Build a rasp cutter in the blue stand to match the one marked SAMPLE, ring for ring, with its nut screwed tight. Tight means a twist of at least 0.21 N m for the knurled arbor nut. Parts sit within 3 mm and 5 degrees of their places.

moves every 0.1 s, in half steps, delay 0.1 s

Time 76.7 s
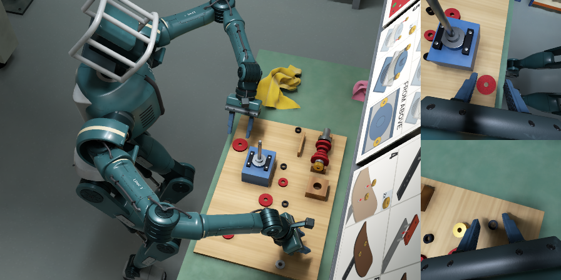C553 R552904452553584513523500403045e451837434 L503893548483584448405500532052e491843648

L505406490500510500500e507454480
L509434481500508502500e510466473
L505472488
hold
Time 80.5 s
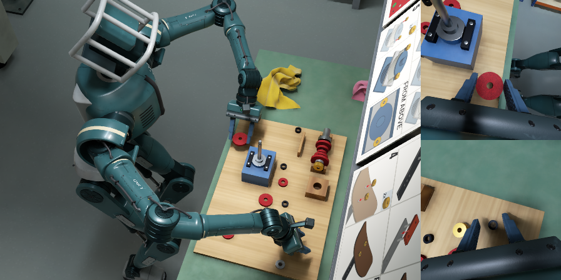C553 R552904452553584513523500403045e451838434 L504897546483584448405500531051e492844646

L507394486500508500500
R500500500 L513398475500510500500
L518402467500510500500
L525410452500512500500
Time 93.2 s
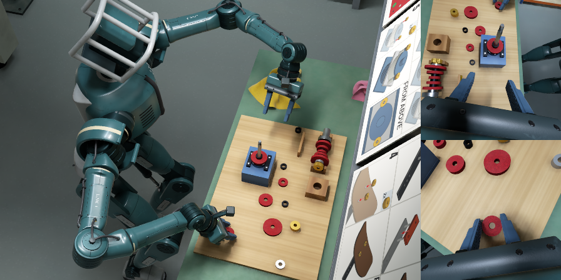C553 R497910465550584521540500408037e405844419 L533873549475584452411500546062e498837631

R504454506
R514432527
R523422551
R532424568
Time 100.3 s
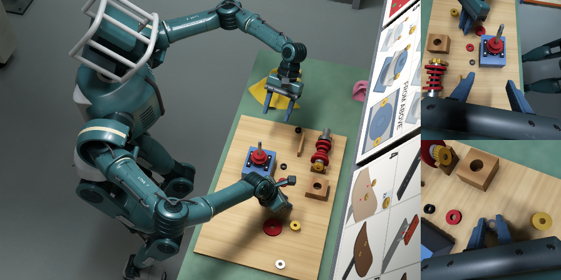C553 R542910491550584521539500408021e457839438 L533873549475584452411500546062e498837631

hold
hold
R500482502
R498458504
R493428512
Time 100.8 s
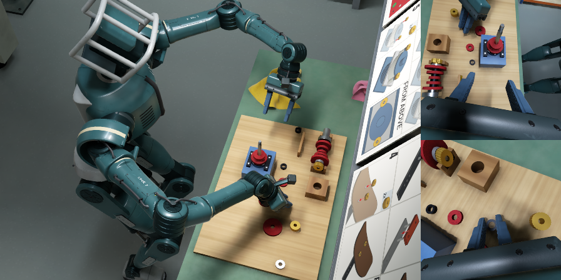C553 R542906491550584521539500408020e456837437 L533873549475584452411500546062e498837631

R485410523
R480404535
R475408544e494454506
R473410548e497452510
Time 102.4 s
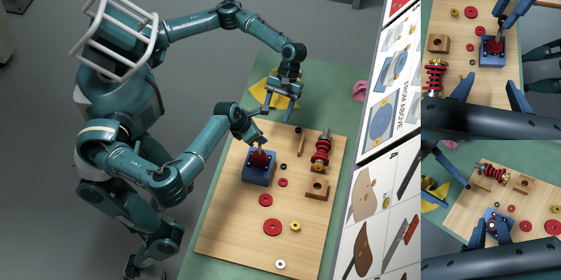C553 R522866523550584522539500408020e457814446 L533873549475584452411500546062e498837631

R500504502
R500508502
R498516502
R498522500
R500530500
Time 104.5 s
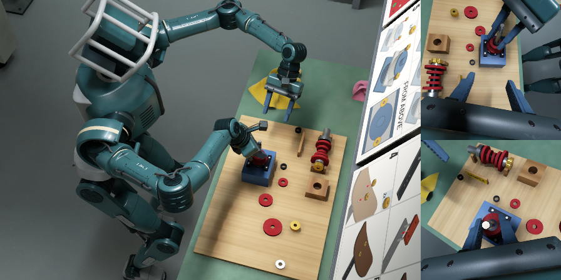C553 R521885524550584522540500408032e461821446 L533873549475584452411500545062e498837631

R460478472500486500505 L529540516500482500496
R461470452500470500500 L544558525500472500500
R490474442500456502508 L552572529500466500495
R539490448500450502500 L552574529500464500500e495526522
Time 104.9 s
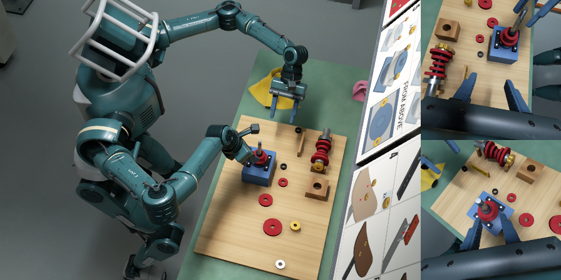C553 R514881516546584529553500415041e452822438 L540883553483584448405500530051e497841634

R578506457502446500506 L552574531500464500496
R590520472500440500500 L554574533500466498500
R590532491500440500505 L550568529500468498500
R579550515500444498500 L539552522500474500500
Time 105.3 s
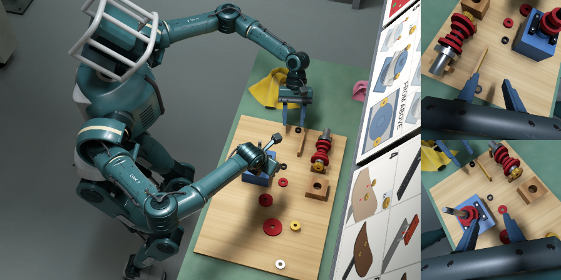C553 R532883508527584547585501448053e457832438 L553900560499584445400500502046e496849638

R562564528500452498500 L525534515500484500500
R533562522500468498500 L512516505
R513548509500484498500 L502504502500498500497
R502524500
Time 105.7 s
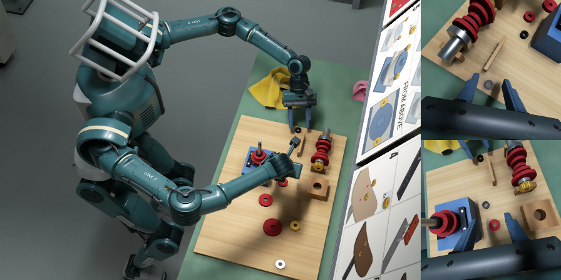C553 R541895513515584552596501471053e467842448 L556905562502584445400500495045e496851637

R500508500
hold
hold
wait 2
R498516500500500500490
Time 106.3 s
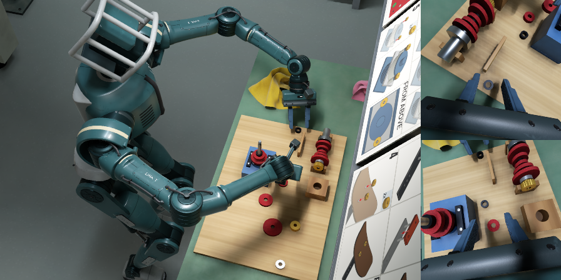C553 R541897513515584552596500471053e467842448 L556905562503584445400500495043e496851638

R496534502
R496552502
R498556500
R500546500
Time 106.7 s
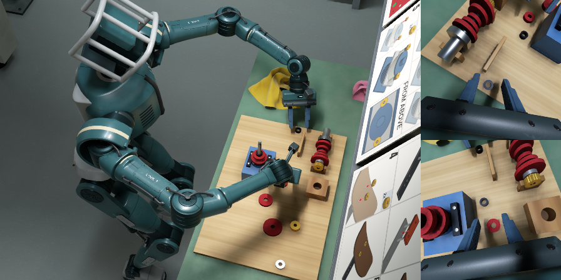C553 R540903513515584552596500471043e467845448 L556905562503584445400500495043e496851638

R500528500
R500512500
hold
hold
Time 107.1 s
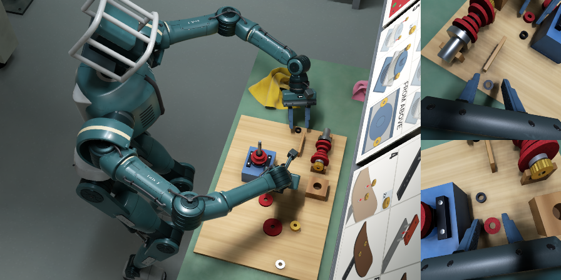C553 R540910513515584552596501471043e467849448 L556905562503584445400500495043e496851638

R500500500500500500478
hold
hold
hold
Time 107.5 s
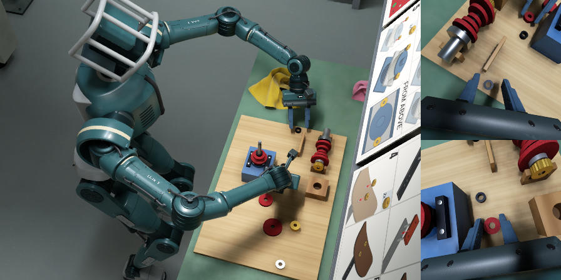C553 R540910513515584552596500471032e467849448 L556905562503584445400500495043e496851638

hold
hold
R500480500e502482500
R504456498500502500500
R512424493500504500500
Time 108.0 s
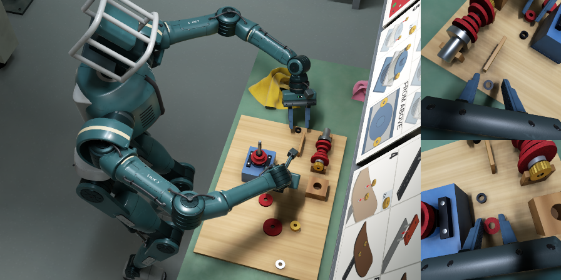C553 R540907513516584552596500471031e467847448 L556905562503584445400500495043e496851638

R517406491500506500500
R521396487500508500500
R519394489500508500500
R504396498500510500500
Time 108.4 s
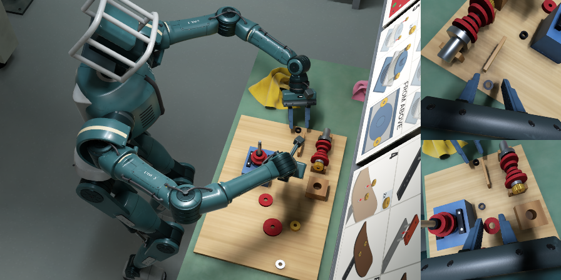C553 R544887510518584552594500466031e467839448 L556905562503584445400500495043e496851638

R485400513500510500500
R458414529500510500500e475446487 L500500500
R438434540500510500500 Le500496500
R423464549500510500500
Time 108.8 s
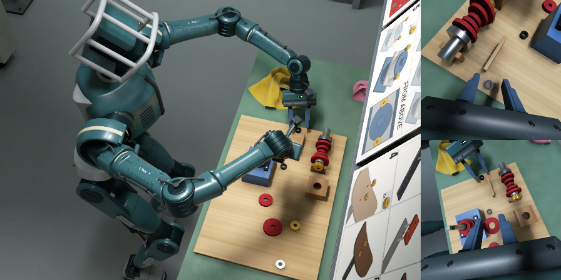C553 R538868514522584550591500459031e464828447 L556905562502584445400500495043e496851638

R417488553
R431506544500502502500
R454510529500502502500
R477508513
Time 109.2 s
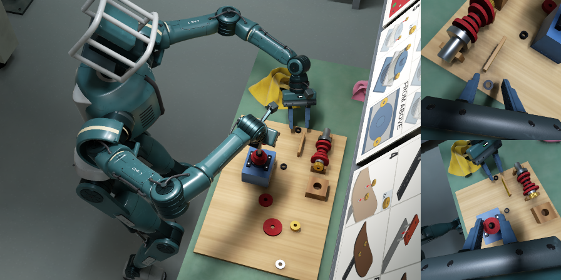C553 R523865524524584549589500455031e458822443 L556905562503584445400500495043e496850637

R492504504
hold
hold
R500504500
R500508500
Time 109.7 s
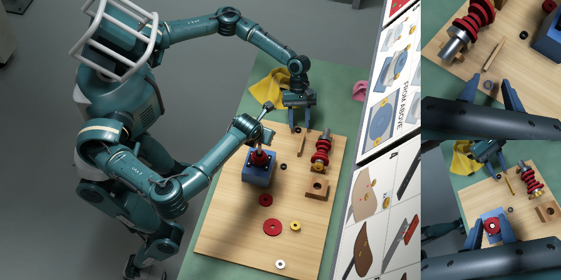C553 R521866525524584549589500455031e457822442 L556905562503584445400500495043e496850637

R500516500
R500522500
R500526500
R500530500
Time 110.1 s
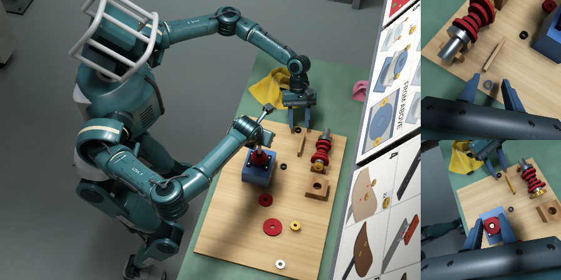C553 R521870525524584549589500455031e458824442 L556905562503584445400500495043e496850637

R498540500
R498548498
R500546500
R500538500
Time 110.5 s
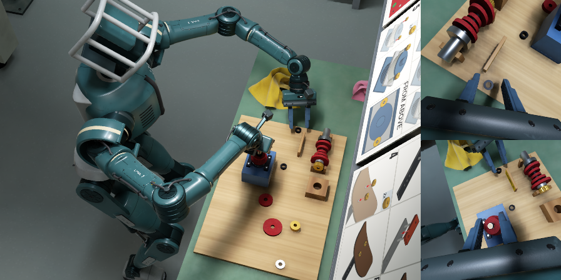C553 R521878525524584549589500455031e458826441 L556905562503584445400500495043e496850637

R500524500
R500512500
hold
hold
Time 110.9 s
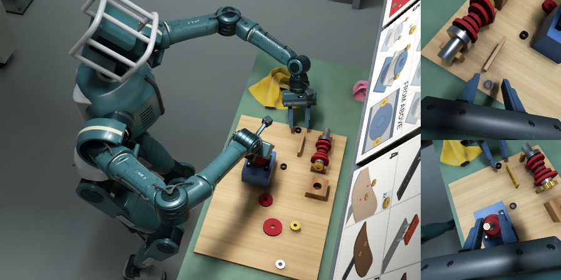C553 R521883525524584549589500455031e459829441 L556905562503584445400500495043e496850637

R500502500500500500514
R500502500500500500510
hold
hold
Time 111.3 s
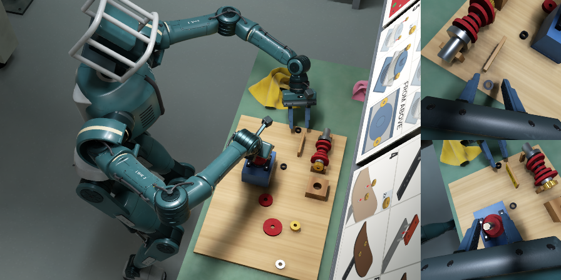C553 R521883525524584549589500455041e459829441 L556905562503584445400500495043e496850637

R496494492e492490496 L500508500
R489484477 L500522500
R487486453500504500508 L500530500
R494502426500508500500 L500524500
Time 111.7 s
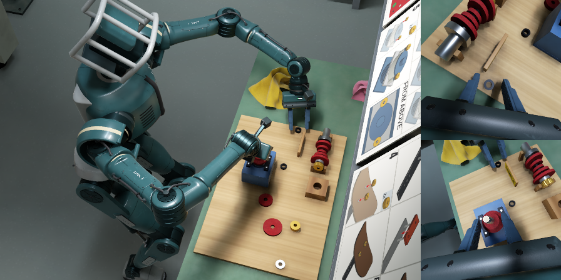C553 R519881522524584549589500455042e457828440 L556908562502584445400500495043e496852637

R505526416500512500512 L500516500500500500468
R521550419500514500500
R532568426500516500509
R532578434500516500500
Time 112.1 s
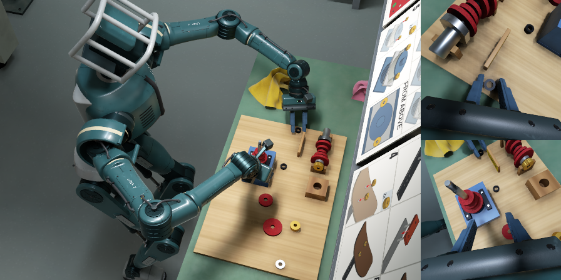C553 R522889505529584546585500447063e448832432 L556911562503584445400500495024e496854637

R523574451500512500500e502524498
R513560475498506500500e506516502
R504538494 L500500500
R500518500500502500500
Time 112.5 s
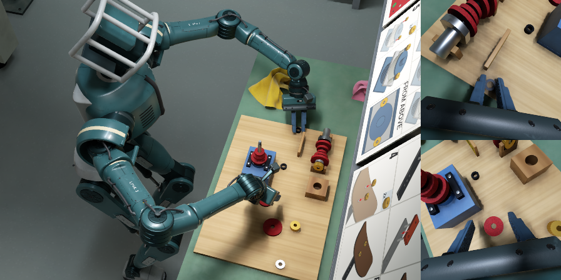C553 R527903496532584544581500441067e448838431 L556910562503584445400500495021e496853637

hold
hold
L500478500500502500500
L500452500500504500500
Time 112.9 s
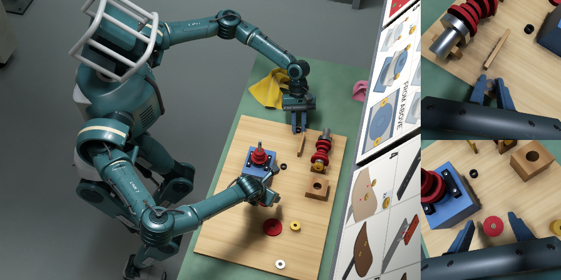C553 R526904496532584544580501440067e448839431 L556909562502584445400500495021e496853637

L498420498502508500500
L496400494502512500500e504450496
L485392485500516500500e504446492
L474396472500518500500e503450486
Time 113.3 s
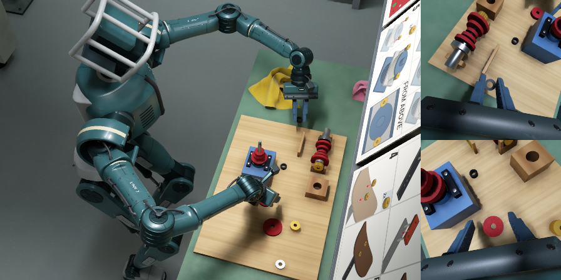C553 R526904496532584544580500440067e448839431 L555889560498584446400500503021e497843636

L459410454500522500500
L446422441500524500500
L435440428500526502500
L429456422500526502500
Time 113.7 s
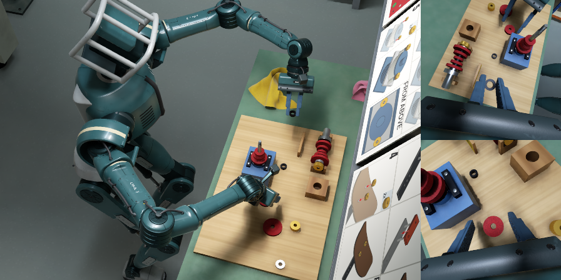C553 R526904496532584544580500440067e448839431 L544873548489584447402500520021e498836630

L427464420498526500500
L425468420498526500500e507478453
L425476418500524500500
L427488420500520500500
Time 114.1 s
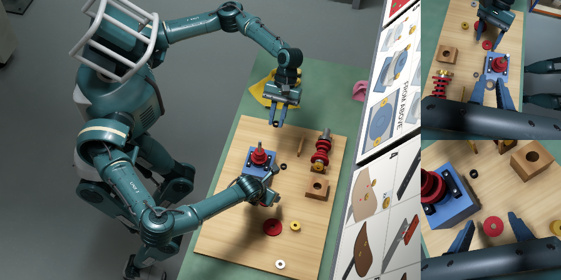C553 R526904496532584544580500440067e448839431 L530866533480584449407500537021e499833623

L442502435500514500500
R500500500 L461508456498508500500
L481508477
hold
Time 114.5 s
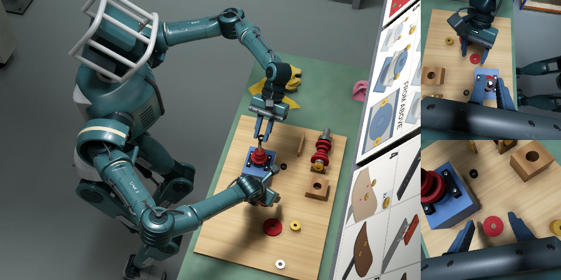C553 R526904496532584544580500440067e448839431 L519867521476584451411500545021e500832614

hold
hold
L500504502
L498508502
L498516502
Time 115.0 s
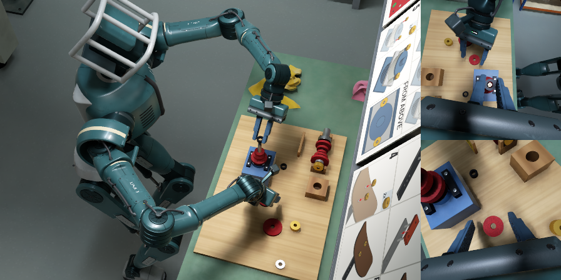C553 R526904496532584544580500440067e448839431 L519868521476584451411500545021e500833614

L500522500
L500534500
L500546500
L500552500e502520504
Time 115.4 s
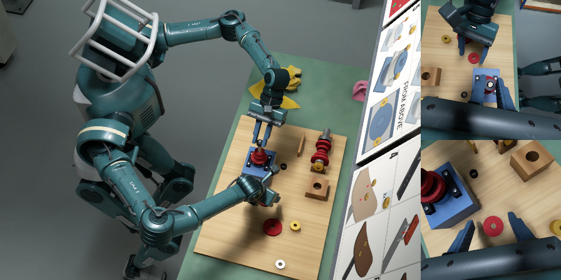C553 R526904496532584544580500440067e448839431 L519873521476584451411500545021e500835615

L500548500e502518502
L500532500e502514500
L500514500e500508502
L500504500e500500500
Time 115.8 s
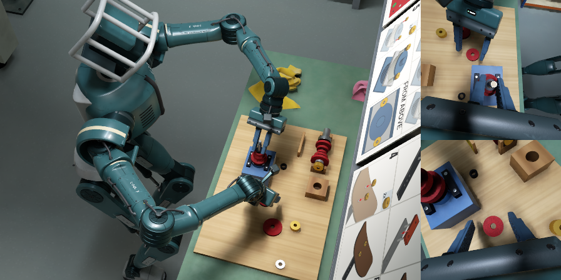C553 R526904496532584544580500440067e448839431 L519882521476584451411500545021e501839616

hold
hold
hold
L500500500500502500514
L500500500500502500510
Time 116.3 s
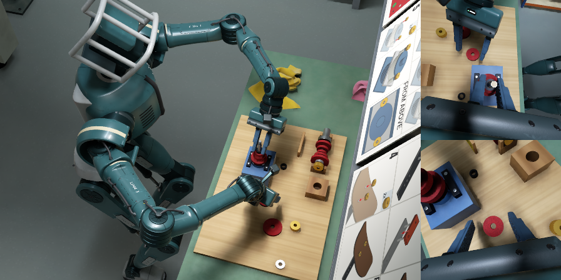C553 R526904496532584544580500440067e448839431 L519882521476584451411500545021e501839616

hold
hold
R500508500 L505496510
R500524498 L512490525
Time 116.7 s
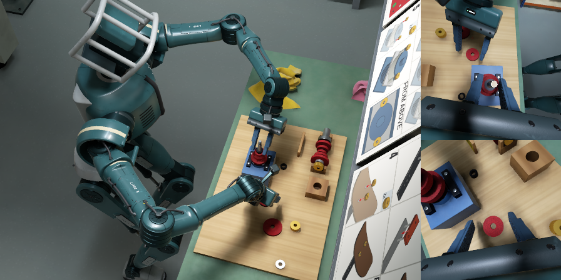C553 R526904496532584544580500440067e448839431 L519882521475584451411500546031e501839616

R498532498 L525484549
R498526500 L538480572
R500516500500500500468 L547486587
L550504593e489506555
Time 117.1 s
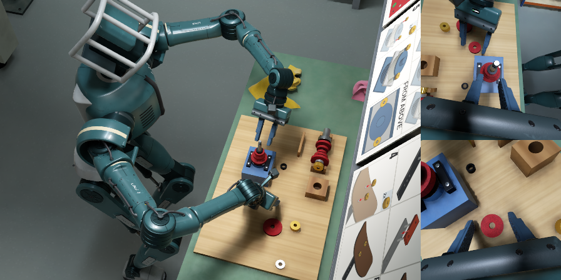C553 R526909496532584544580501440067e449841431 L524879530475584451411500545031e500839622

L541518580e492506541
L530520558
L518516535
hold
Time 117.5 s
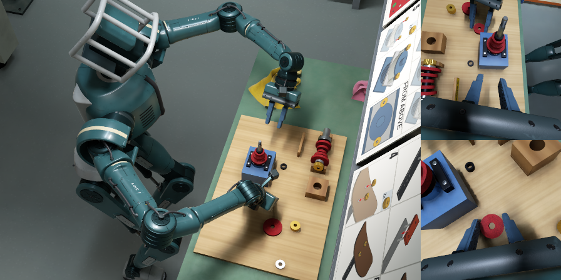C553 R526910496532584544580501440044e449842432 L533881548475584451411500546031e498841632

L502502502
hold
hold
R500482502
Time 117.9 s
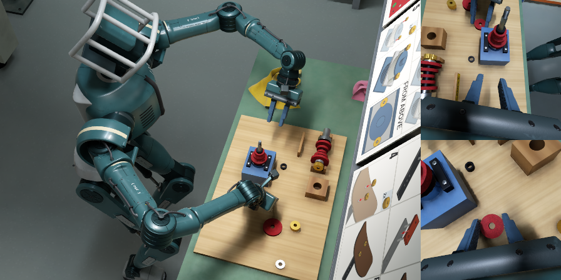C553 R526910496532584544580501440044e449842432 L533882549475584451411500546031e498841632

R500462502
R498432508
R499412516e494460500
R497404524e500454506
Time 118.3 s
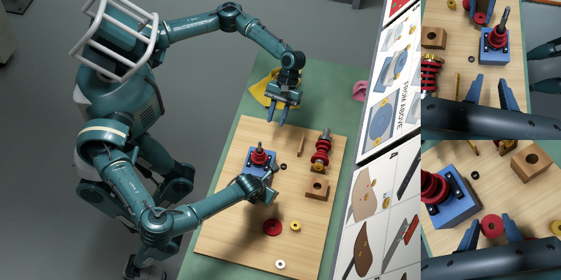C553 R526900497532584544580500440044e448839431 L533882549475584451411500546031e498841632

R496404532e502458508
R496404534e505458512
R496406536
R494410540
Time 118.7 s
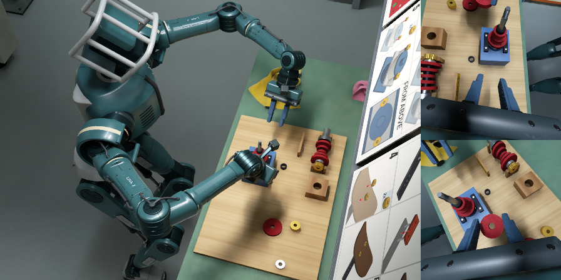C553 R525879503532584544580500440044e448829433 L533882549475584451411500546031e498841632

R493418551
R490448567
R489480581
R490500571
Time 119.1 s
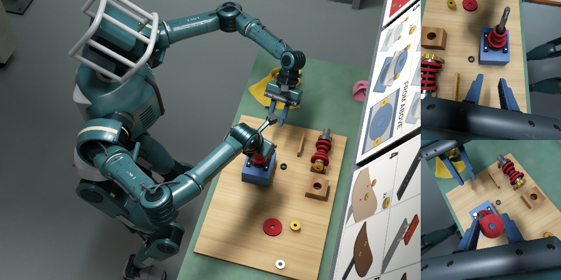C553 R523865516532584544580501440044e451822437 L533882549475584451411500546031e498841632

R493506549e519484523
R495506524
hold
hold
